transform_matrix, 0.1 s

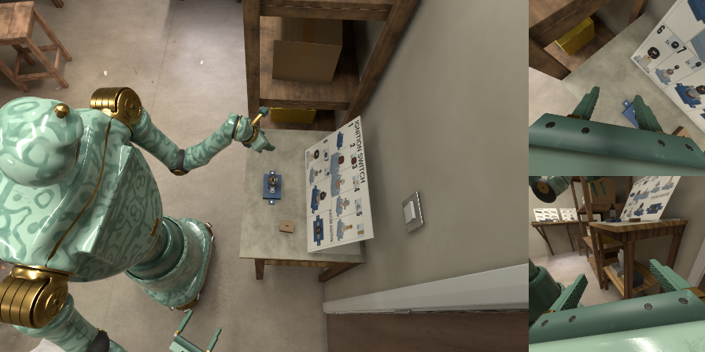R 336 -251 747, 32 94 -7, 94 -30 18, 110. L 446 373 974, 40 35 -84, 66 -75 0, 60. Base. Camera 520 -195 1939, -5 41 -91, 99 17 2
right matrix: -0.150 0.935 0.320 0.336 0.124 -0.303 0.945 -0.251 0.981 0.182 -0.070 0.747; gripper: 0.110
left matrix: 0.630 0.664 0.403 0.446 0.561 -0.748 0.354 0.373 0.536 0.003 -0.844 0.974; gripper: 0.060
base: 0.000 0.000 0.000

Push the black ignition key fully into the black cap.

right matrix: -0.151 0.935 0.320 0.336 0.124 -0.304 0.945 -0.251 0.981 0.182 -0.070 0.747
left matrix: 0.630 0.665 0.401 0.446 0.562 -0.747 0.355 0.373 0.536 0.002 -0.844 0.973
